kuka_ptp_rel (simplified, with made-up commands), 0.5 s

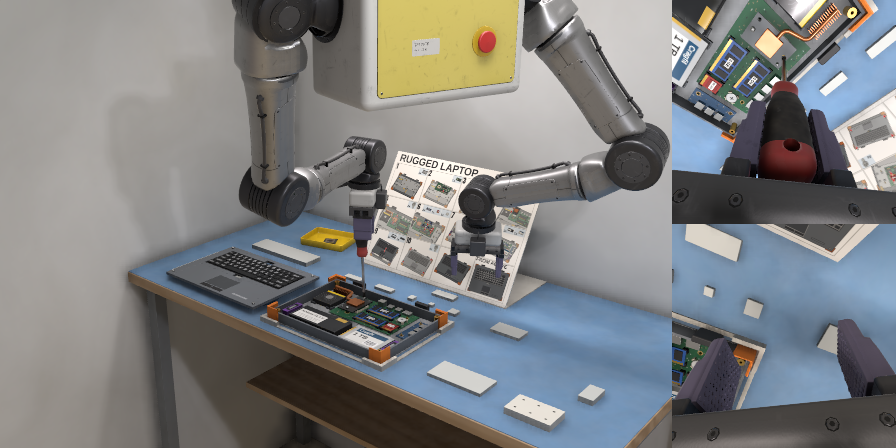R joints -33 29 -20 114 2 -69 71, 172 -283 119, 14 -11 -98, -62 -79 0, 82. L joints 19 -4 -62 82 15 -94 113, 337 -100 185, 0 1 -100, 78 -62 0, 31. Torso joints 654. Base. Camera -1137 776 829, 82 -45 -34, -48 -88 -1

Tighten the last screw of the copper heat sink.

R: PTP_REL {A1 0.03, A2 -0.04, A3 -0.03, A4 -0.07, A5 -0.02, A6 0.04, A7 0.00}
L: PTP_REL {A1 11.01, A2 3.77, A3 -14.96, A4 -0.09, A5 14.10, A6 5.41, A7 -50.41}
L: GRIP(22.2)
